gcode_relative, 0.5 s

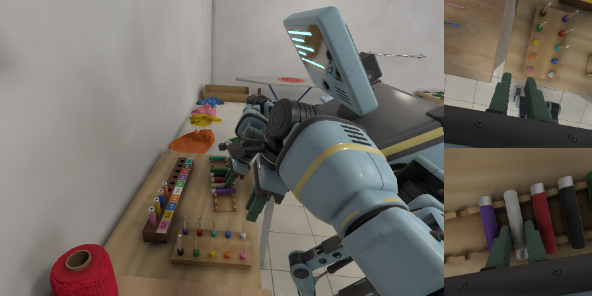R 463 -118 24, 41 7 -91, 16 -99 0, 21. L 395 252 225, 26 1 -97, 1 -100 -1, 21. Base. Camera 441 647 567, 5 -89 -45, -100 -8 4

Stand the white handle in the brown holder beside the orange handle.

T1 G91 G1 X0.4 Y0.3 Z14.3 A0.0 B0.0 C0.0 S0.4
